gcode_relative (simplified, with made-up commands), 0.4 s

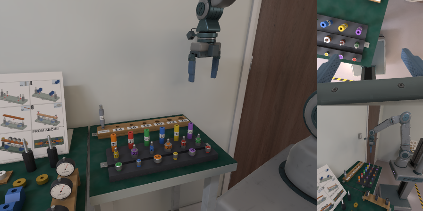R 475 -71 248, 0 0 -100, 0 -100 0, 110. Base. Camera 12 471 392, 76 -55 -35, -59 -81 1

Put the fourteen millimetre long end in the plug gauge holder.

G91 G1 X-6.0 Y69.0 Z-41.4 A0.0 B0.1 C-16.4 S53.9
